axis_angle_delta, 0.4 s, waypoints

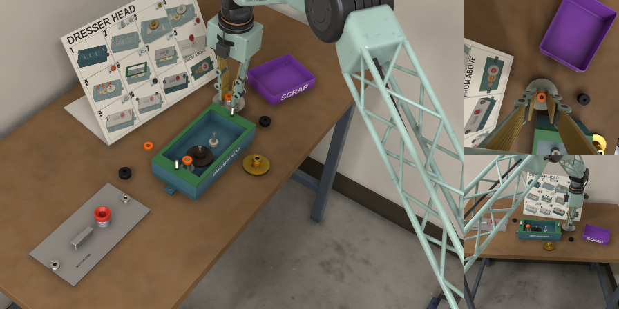R 901 -506 44, 0 0 -100, -100 -1 0, 27. Camera 202 599 1249, 35 -57 -74, -81 -58 7

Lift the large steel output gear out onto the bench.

position: 0.0 0.0 -0.7; rotation: -0.70 -0.71 0.03 0.6; gripper: 4.4
